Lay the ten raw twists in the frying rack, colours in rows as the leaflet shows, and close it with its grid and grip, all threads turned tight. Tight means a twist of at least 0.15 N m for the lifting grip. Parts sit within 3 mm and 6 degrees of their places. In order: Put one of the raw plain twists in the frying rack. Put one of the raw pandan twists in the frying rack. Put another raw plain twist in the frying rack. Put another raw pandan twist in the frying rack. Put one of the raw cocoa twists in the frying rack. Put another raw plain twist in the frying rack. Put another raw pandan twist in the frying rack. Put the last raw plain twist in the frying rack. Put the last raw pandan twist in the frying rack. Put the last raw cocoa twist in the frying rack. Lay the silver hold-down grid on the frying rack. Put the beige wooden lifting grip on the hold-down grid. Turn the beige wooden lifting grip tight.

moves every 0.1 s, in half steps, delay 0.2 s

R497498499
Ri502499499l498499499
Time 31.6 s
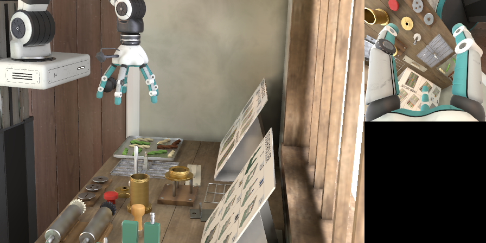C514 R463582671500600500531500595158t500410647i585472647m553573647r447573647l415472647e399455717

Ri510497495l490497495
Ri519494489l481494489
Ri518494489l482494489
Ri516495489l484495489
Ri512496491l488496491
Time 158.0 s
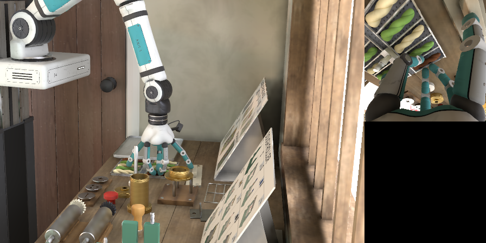C514 R484643682501600500488501401019t500482648i600467639m510513646r490515647l403469641e443489701

Ri498501501r499500500l498499499
Rt500500499i510497493l492497494
R498498501i513496492m500501500r500500499l489496492
R498494501i512496492l489496491
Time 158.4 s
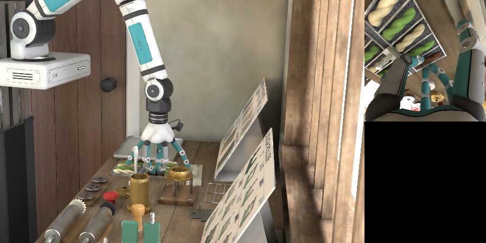C514 R484642682499600500488500401019t500482648i592470643m510513646r490515647l402468641e443488701

R498476501i508497494l492497494
R498454501i507497494l495499496
R495428503i506498495
R493412507l499500499
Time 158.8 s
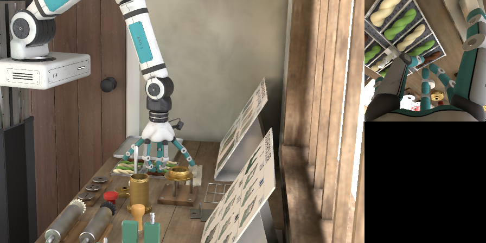C514 R484640682499600500488500401019t500483647i606466634m510514646r490514646l390464632e442487702

R491418512i503499498
R487434517500500500500
R484454524
R480470529
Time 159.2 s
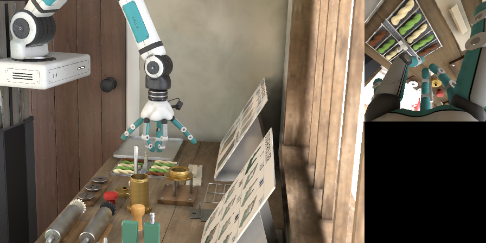C514 R483623684499600500488500401019t500482647i612463629m510514646r490515646l388464630e433475707

R479484531502500499500
R480494533
R479498531
R482498525
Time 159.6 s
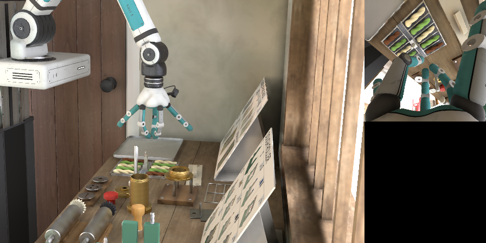C514 R479616690500600500488500401019t500483647i613463629m510514646r490515646l388464629e427469712

R488500515
hold
hold
hold
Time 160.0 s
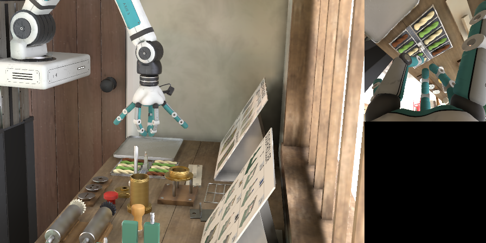C514 R476616695500600500488500401019t500482647i613463629m510514646r490515646l388464629e425467714

R497498499
Rm500500501r500500501
Rt500490504i496501504m506508504r494508504l503501503
Rt500466507i488504509m520527507r480527507l512504509
Rt500449505i479507514m534546503r466546503l521507514
Rt500448499i477508514m536549497r464549497l523507514
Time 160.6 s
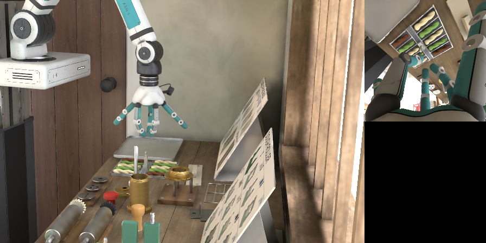C514 R476616695500600500488500401030t500477649i611464631m513518649r487519649l389464631e425467714

Rt500459493m525535493r475535493l516505509
Rm513518494
Rt500489496
hold
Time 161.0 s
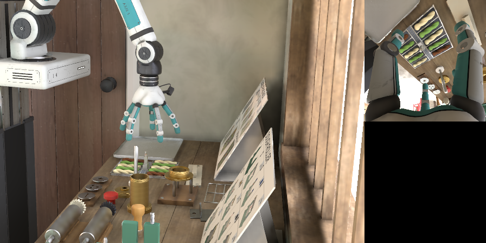C514 R476616695500600500488500401153t500416649i588472646m550569649r450569649l412471646e425467714

Ri499500500
B501499500
B506492500
B515481500
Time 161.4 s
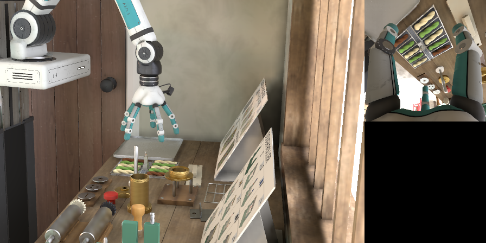C514 R476616695500600500488500401158t500410647i586472647m553572647r447573647l414472647e425467714

B522472500
B523471500
B518477500
hold
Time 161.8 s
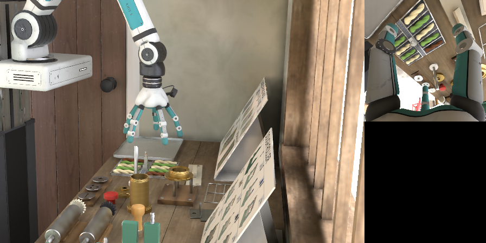C514 R479616684500600500488500401158t500410647i585472647m553572647r447573647l414472647e428467705

hold
hold
hold
hold
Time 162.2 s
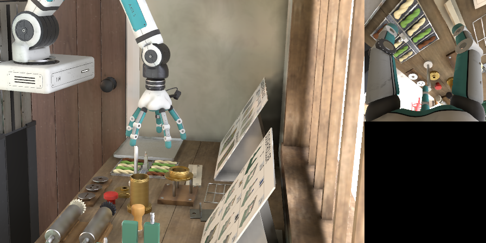C514 R481616680500600501488500401158t500410647i585472647m553572647r447573647l414472647e431467699

hold
hold
hold
hold
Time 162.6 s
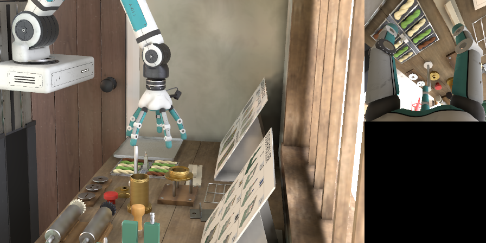C514 R481616680499600501488500401158t500410647i585472647m553572647r447573647l414472647e431467699

hold
R504490495t500502500i498501500m499499500r501498500l502501500
R509484492499500498500t500506500i495502500m497496500r503496500l505502500
R514484489t500509500i492502500m495493500r505493500l508503500
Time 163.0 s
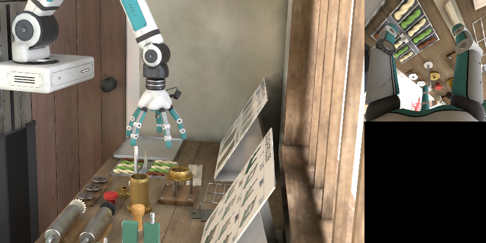C514 R481616680499600501488500401158t500410647i585472647m553572647r447573647l414472647e431467699

R519488486t500510500i491503500m494492500r505492500l509503500
R526492482500494500500t500509500i490503500m494492500r506492500l510503500
R534494479500486500500t500507500i490503500m494492500r506492500l510503500
R543494474500478500500t500506500i490503500m494492500r506491500l510503500
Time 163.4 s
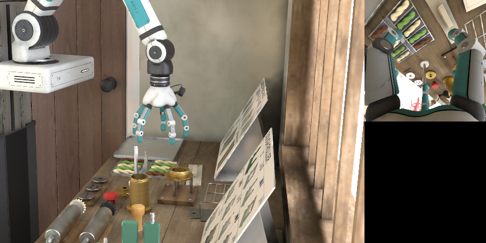C514 R486613677500600500488500401143t500421647i575475647m547564647r453564647l424476647e430467699

R547496469500470500500t500506500i490503500m494492500r506491500l510503500
R550498467500468500500t500506500i490504500m494492500r506491500l510503500
R551498469500468500500t500507500i489504500m494492500r506491500l510503500
R548498468499468498500t500508500i489504500m494492500r507491500l510503500
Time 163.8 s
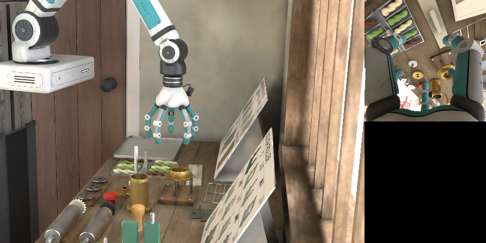C514 R496612671500600500507500400120t500429647i563479647m539554647r461554647l436479647e435470696

R548498468499470498500t500508500i489503500m494491500r507491500l511503500
R548498468500470500500t500508500i489503500m494491500r507491500l511504500
R550500467500468500500t500508500i489503500m493491500r507491500l511504500
R549502470499468498500t500508500i489504500m493491500r507491500l511504500
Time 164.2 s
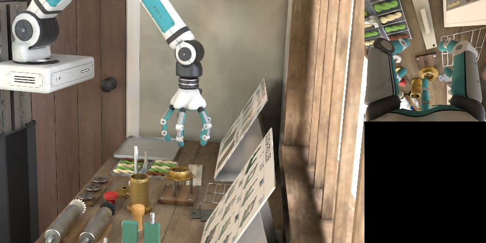C514 R508612664500600500531500405097t500439647i550484647m532544647r469543647l448483647e440476693

R548502471499470498500t500509500i489504500m493490500r507490500l511504500
R543504471500470500500t500510499i489504499m493490499r507490499l511504499
R542508472500468500500t500511499i489504499m493490499r507490499l511503499
R539510476501468497500t500511500i488504500m493490500r507490500l512503500
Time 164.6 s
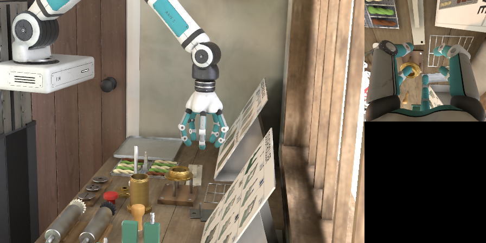C514 R519613658500600500553500415072t500449647i538488647m524534647r477532647l461488647e446484689

R536512478501468497500t500511500i490503500m493491500r506492500l511503500
R531516478499468498500t500511500i496501500m497496500r503496500l504502500
R530518479500470500500t500511500i497501500m497496500r502497500l504502500
R528520480500470500500t500511500m498498500l502501500
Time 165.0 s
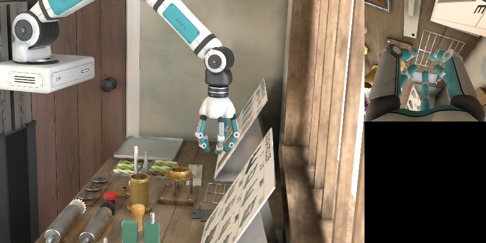C514 R528616652500600500573500431045t500463647i525492647m516523647r484522647l474491647e452492686

R525524483499468498500t500501499i494502498m496494498r504495498l507502498
R520528487499468498500t500501500i499500500m499499500r500499500l501500500
R517530490499470498500t500502500
R514532489499468498500t500504500i498501499m499498499r501498499l502501499
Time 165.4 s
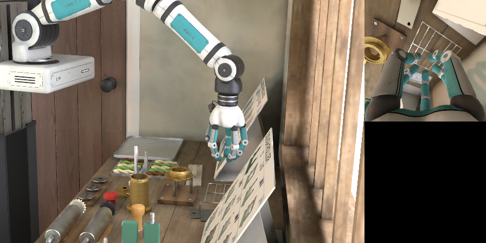C514 R534621648500600500587500451033t500472646i522493646m513519646r487518646l478493646e456501684

R511534491500468500500t500500501i501500500m501501500r500501500l499500500
R506534494500470500500t500499500
R503532498499472498500t500501501i502499501r499502501
R501526497499478498500t500502500
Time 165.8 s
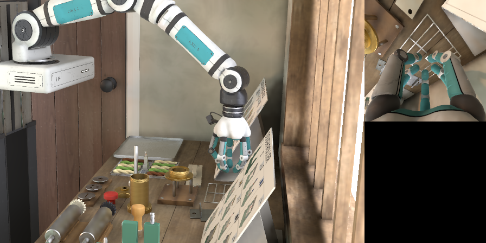C514 R538629646500600500596501473031t500474647i522493646m513518646r487518646l478493646e459510682

R499518498500486500500
R499506498500492500500
hold
R498498501
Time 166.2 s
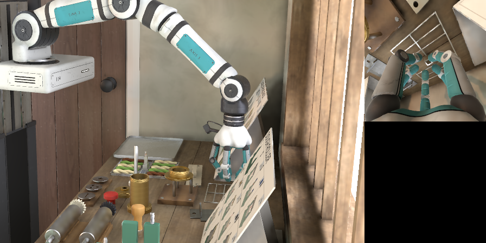C514 R538634646500600500599500488033t500475647i523492647m514520647r486520647l477493646e461515682

hold
R500500500
R508512498500502500500
R517524497
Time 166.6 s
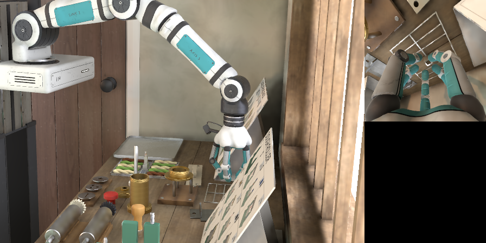C514 R538634646500600500599500488033t500475647i523492647m514520647r486520647l477493646e461515682

R518530498502502499500
R512528497
R503522498
R500516500
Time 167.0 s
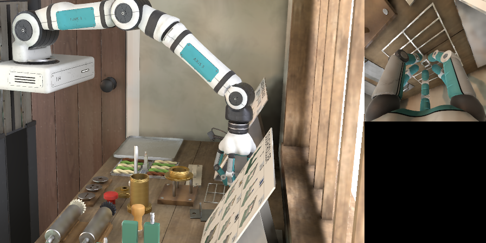C514 R542640646500600501599500487033t500475647i523492647m514520647r486520647l477493646e462522681

R498508501
hold
hold
R497498499t500502500i498501500m499499500r501498500l501500500
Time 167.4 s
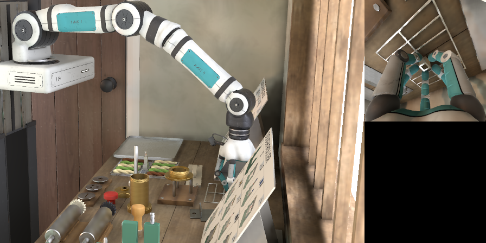C514 R542643646500600501599500487033t500475647i523492647m514520647r486520647l477493646e463527681

Rt500506500i495502500m497496500r503496500l504501500
Rr503496500
Rt500506500i495502500m497496500r503495500l504501500
Rt500506500i495502500m497496500r503495500l504501500
Rt500502500i495502500m497496500r503495500l504501500
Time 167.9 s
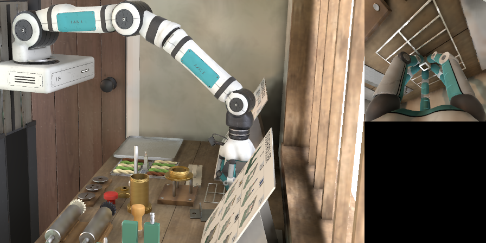C514 R542644646500600500599500487024t500481647i519494647m512517647r488516647l480494646e463527681

Rt500500499i494502499m500499499r500499499l505501500
Rt500502499i498500499m499498499r502497499l501500500
Rt500508497i493502496m496494497r505493496l505502497
Rt500512495i488503493m492489494r508488493l510503494
R497496499t500513494i485505491m491487492r510486491l514504492
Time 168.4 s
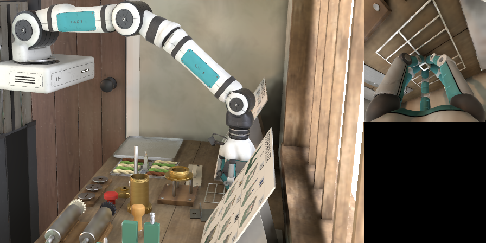C514 R542643646500600500599500487021t500482648i516495648m511515647r489515648l483494647e463527681

R497488499r508486491
R497476499i486504492m494488493
R497462499m495488493r505486493
R497456499
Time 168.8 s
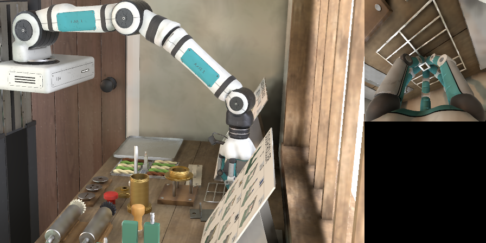C514 R542642646500600500599500487016t500483648i515496647m508514646r493514647l484495646e463526681

R500468500m496487494r504486493
R498488501
hold
Rt500513493m497487493
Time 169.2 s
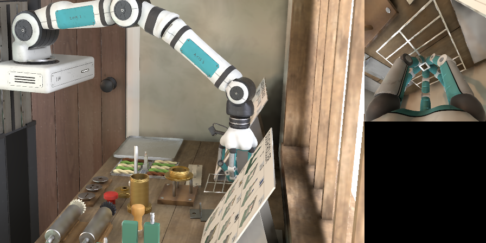C514 R542635646500600500599500487016t500483648i515496647m508514646r492513647l484495646e462520681

R497494499
R496476500
R494452501m498487493r503486493l513504492
R488430503
